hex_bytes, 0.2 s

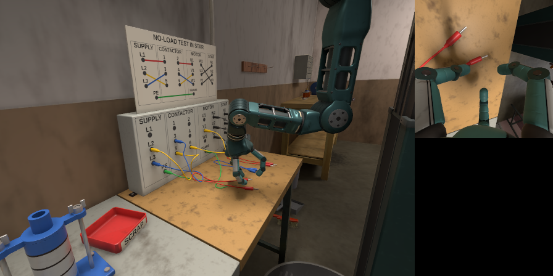R 132 323 615, 30 95 -11, 43 -24 -87, 56, tips 0 -37 144, 31 18 144, -32 18 144. Base. Camera 381, -1 27 96, 100 4 0

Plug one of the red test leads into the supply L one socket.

7866FA78E74F94A96EBBB8008447E67B67D77ED84A7D77ED800800800
